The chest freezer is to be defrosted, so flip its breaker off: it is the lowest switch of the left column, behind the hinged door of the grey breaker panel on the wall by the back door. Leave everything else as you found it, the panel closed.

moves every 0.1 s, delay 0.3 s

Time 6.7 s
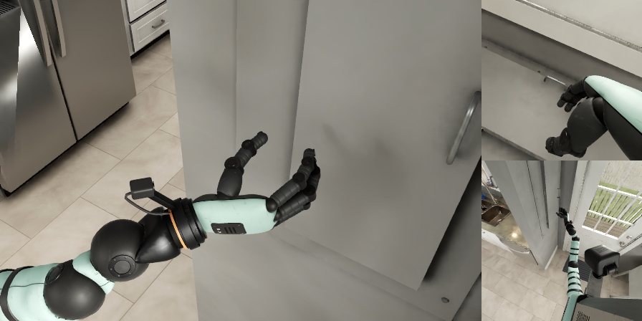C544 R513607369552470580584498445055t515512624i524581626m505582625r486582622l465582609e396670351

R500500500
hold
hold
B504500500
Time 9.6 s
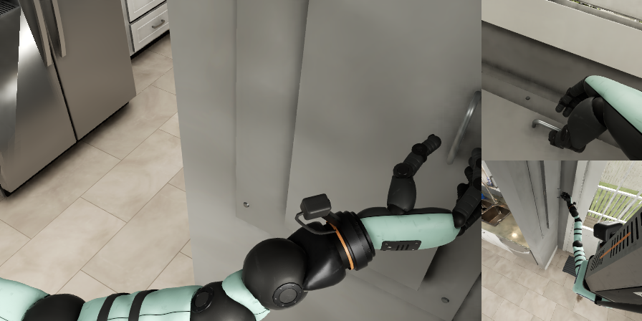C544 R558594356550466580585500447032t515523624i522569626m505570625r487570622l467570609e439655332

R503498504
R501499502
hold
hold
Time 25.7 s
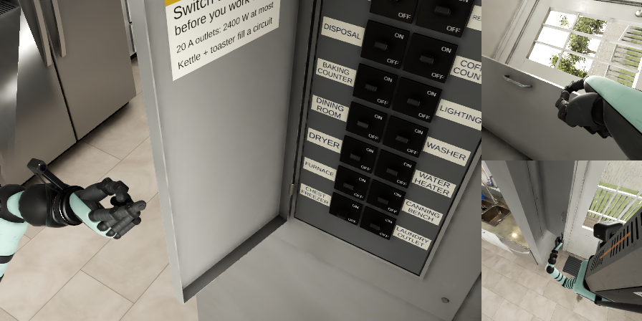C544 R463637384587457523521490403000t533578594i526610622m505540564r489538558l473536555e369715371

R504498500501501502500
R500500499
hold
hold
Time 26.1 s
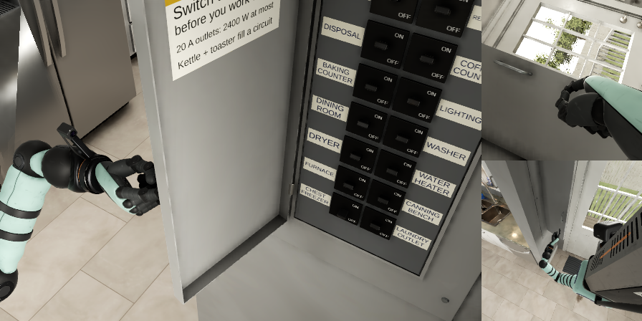C544 R473633388593466513514500401000t533578594i526610622m505540564r489538558l473536555e380706386

R503500493500498500500
R507500484500495500500
R510500480500494500500
R511500480500494500500
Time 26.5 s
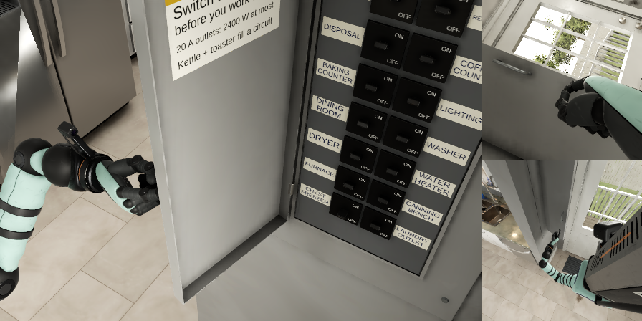C544 R473633388593466513514500401000t533578594i526610622m505540564r489538558l473536555e381706386

R514500479500493500500i500501499
R516500477500492500500
R523500473500490499500
R530500470500488499500
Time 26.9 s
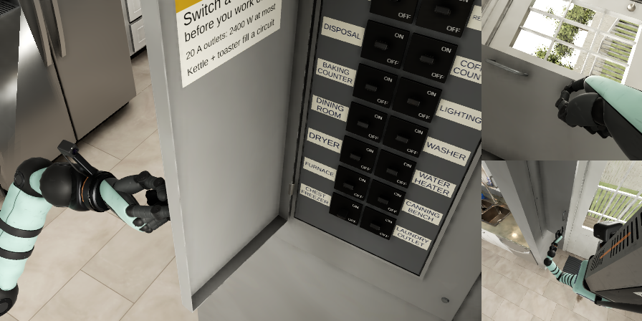C544 R478633379591466522523500403000t533578594i526609622m505540564r489538558l473536555e382709379

R536500470499487500500
R540500473499486500500
R544500477500485500500
R546501482500485501500
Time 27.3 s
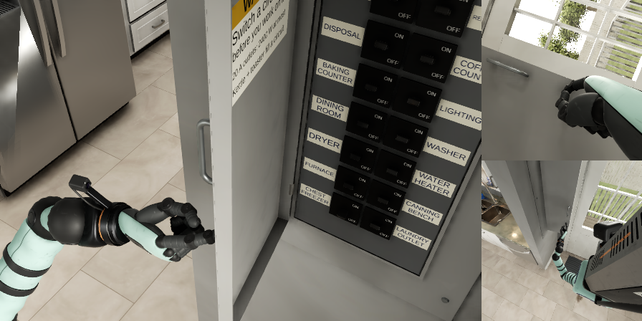C544 R489633368586465536539500408000t533578594i526610621m505540564r489538558l473536555e384711367

R548501488500485501500
R549501493500485500500
R547500499500486500500
R545500505500486500500
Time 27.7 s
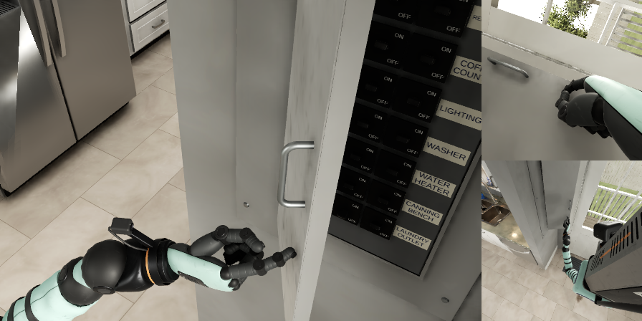C544 R509633359577466554558500418000t533578594i526610621m505540564r489538558l473536555e393710353

R540500509500487500500
R534499511500489500500
R528499512500490500500
R524499512500492500500
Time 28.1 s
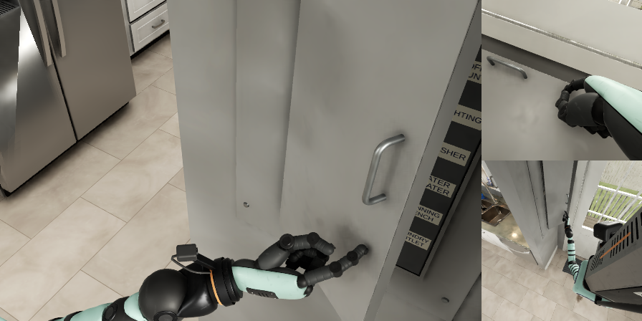C544 R529633360563466569574500432000t533578594i526610621m505540564r489538558l473536555e407701344

R519499511499493500500
R516499511499494500500
R513500509500495500500
R511500509500496501500
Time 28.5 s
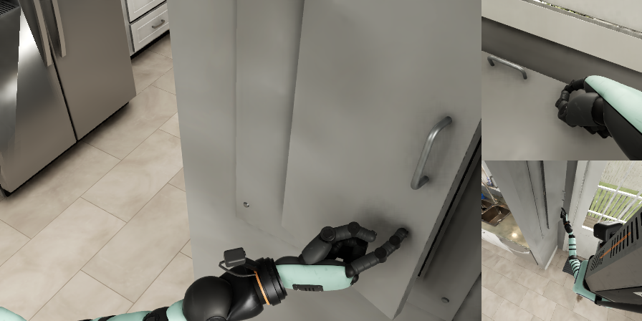C544 R540633365553465577582500443000t533578594i526610621m505540564r489538558l473536555e417692341

R509500508500497501500
R508500507500497500500
R506501506500497500500
R506500505500498500500
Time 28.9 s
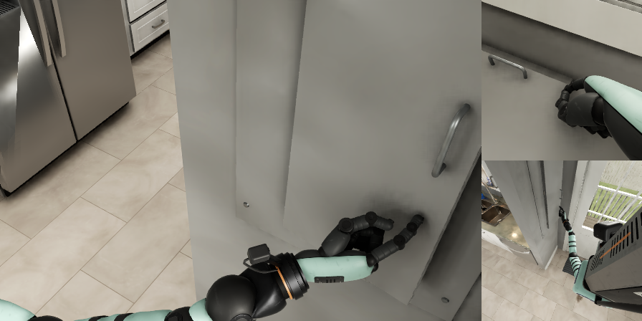C544 R546633369547466581586500450000t533578594i526610621m505540564r489538558l473536555e423686341

R506500505500498500500
R505500505500498500500
R503499503500498500500
hold
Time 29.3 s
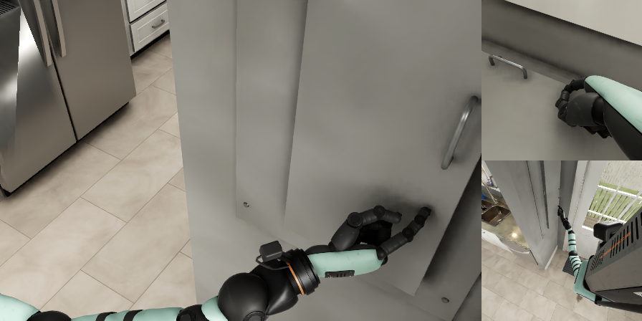C544 R548633372544465583588500453000t533578594i526610621m505540564r489538558l473536555e426682341

hold
hold
R491501492
R481503484
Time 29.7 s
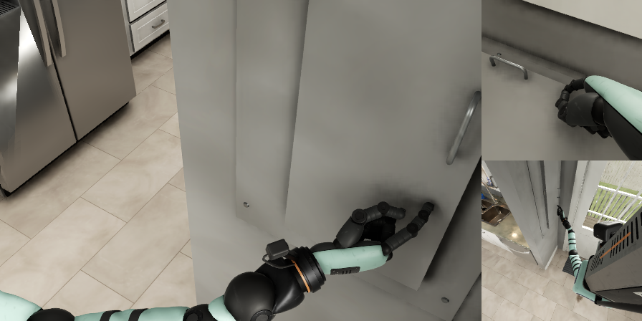C544 R549633373542465584589500455000t533578594i526610621m505540564r489538558l473536555e427680341

R472504476
R467503473
R465504471
R467503473
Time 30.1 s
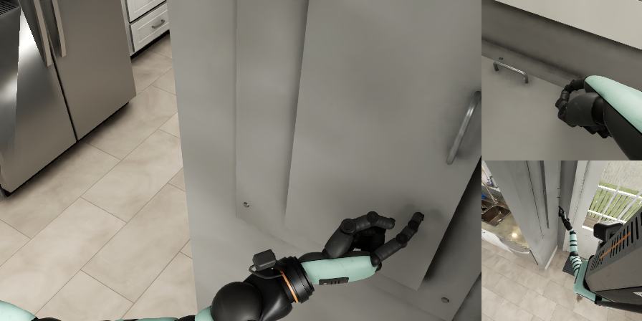C544 R544634369542466584589500455000t533578594i526610621m505540564r489538558l473536555e424684339

R473502479
R481502485
R490501492
R497500497
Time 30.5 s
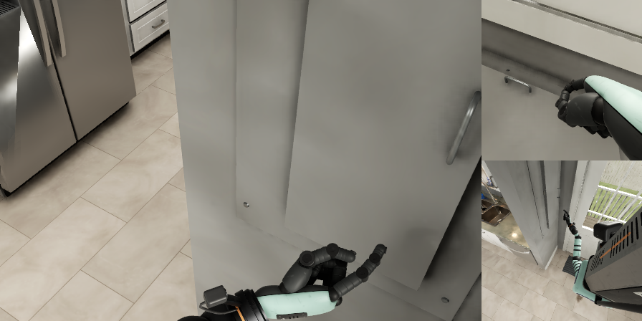C544 R529635356543466584589501455000t533578594i526610621m505540564r489538558l473536555e415694332

hold
hold
hold
Rt500494508i500499501m500499504r500499501
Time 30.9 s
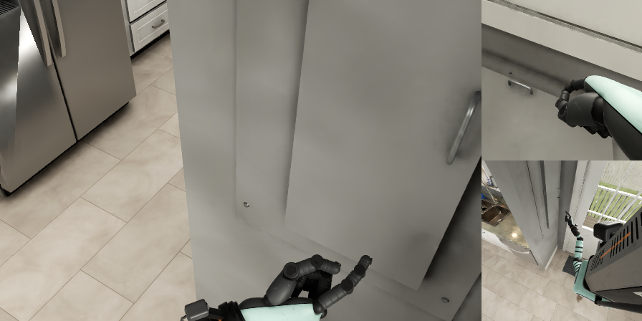C544 R525636353542466584589500455000t533578594i526610621m505540564r489538558l473536555e411696330

Rt497473523i500498502m500500522r501496514l501497505
Rt490436532i500496503m500526552r500509545l501498527
Rt487426522i500496503m500559555r497547561l497521550
Rt486442507m500558536r495564547l488561544
Rt490465496m500537509r496553518l487564521
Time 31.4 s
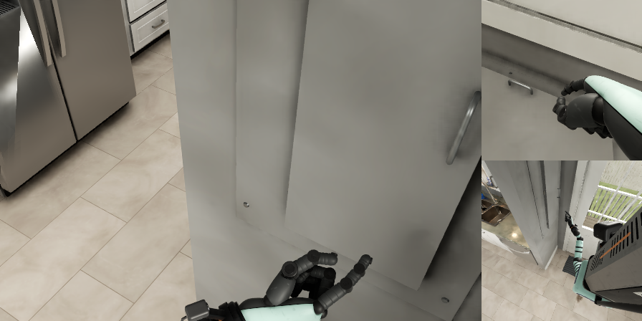C544 R525636353542465584589500455000t532563610i526610622m505538579r489534567l474534558e411696330

Rm500519499l491544497
Rr499514498
Rl499506497
hold
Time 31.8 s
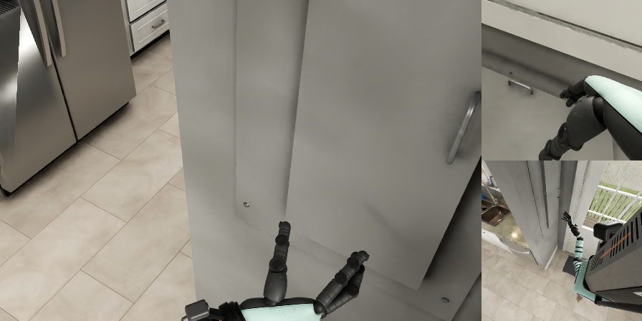C544 R525636353542465584589500455094t516492624i526604625m505598626r485595624l462592608e411696330

hold
hold
hold
hold
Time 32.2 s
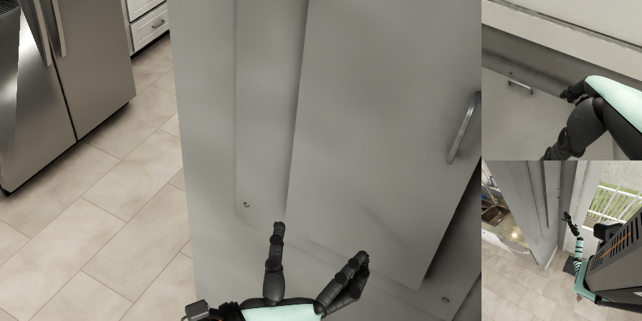C544 R525636353542465584589500455096t515488623i526604625m505606625r484606622l460601603e411696330

hold
hold
hold
hold
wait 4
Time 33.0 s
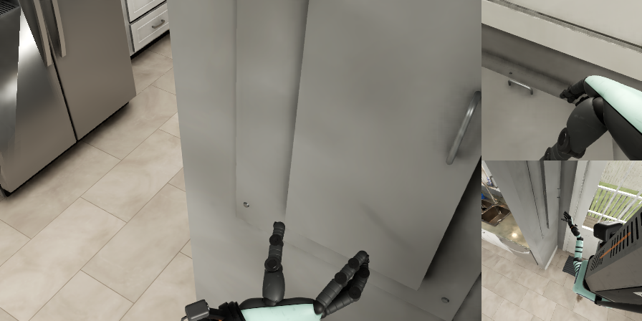C544 R525636353542465584589500455096t515488623i526604625m505606625r484606622l460602603e411696330

hold
hold
hold
hold
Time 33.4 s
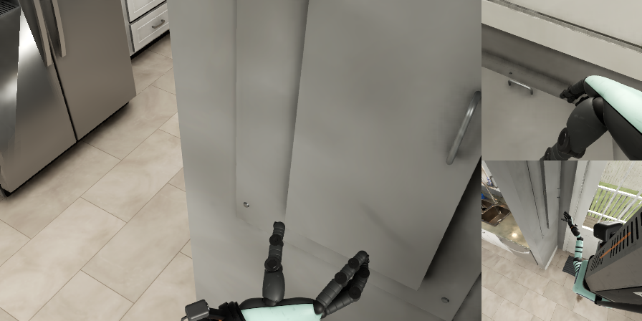C544 R525636353542465584589500455096t515488623i526604625m505606625r484606622l460602603e411696330

done
